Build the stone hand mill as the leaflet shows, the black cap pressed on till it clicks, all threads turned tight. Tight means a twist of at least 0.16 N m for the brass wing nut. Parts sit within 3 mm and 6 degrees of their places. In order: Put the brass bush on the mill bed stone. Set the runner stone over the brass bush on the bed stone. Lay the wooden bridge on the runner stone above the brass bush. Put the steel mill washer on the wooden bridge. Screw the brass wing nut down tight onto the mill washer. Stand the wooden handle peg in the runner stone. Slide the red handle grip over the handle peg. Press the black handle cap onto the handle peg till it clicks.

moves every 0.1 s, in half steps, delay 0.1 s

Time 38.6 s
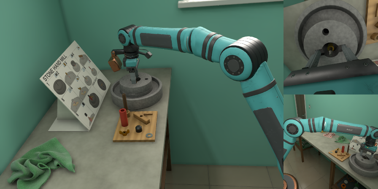C531 R475664558500600500487500401069

R504492498500500500540
R504488498500500500540
R504484498500500500540
R504482498500502500540
R501480496500502500540
R499482496500502500540
R499486496500500500540
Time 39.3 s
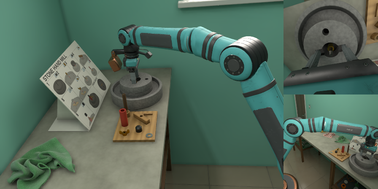C531 R475663558500600500486500401069

R500494498500500500540
R502498498500500500540
R502498498500500500540
R502498498500500500540
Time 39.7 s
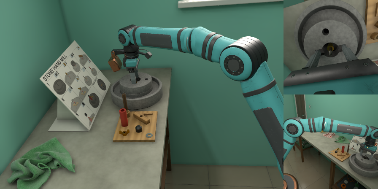C531 R475664558500600500487500401069

R502498498500500500490
hold
R500500498
hold
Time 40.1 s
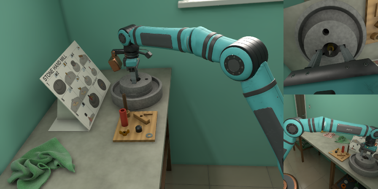C531 R475664558500600500487500401059

hold
hold
R502496498500500500512
hold
hold
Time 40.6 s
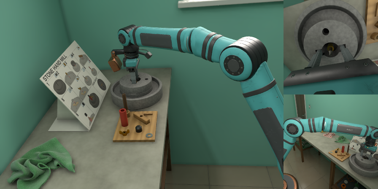C531 R475664558500600500487500401069

hold
R502496498500500500540
R502494498500500500540
R503490495500500500540
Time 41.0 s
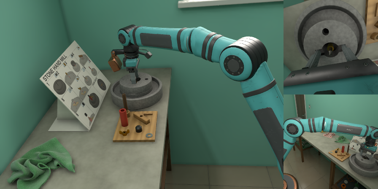C531 R475664558500600500487500401069

R503486495500500500540
R503482495500500500540
R502480498500500500540
R500480498500500500540
R500484498502500502540
R500490498502500502540
R502496498500500500540
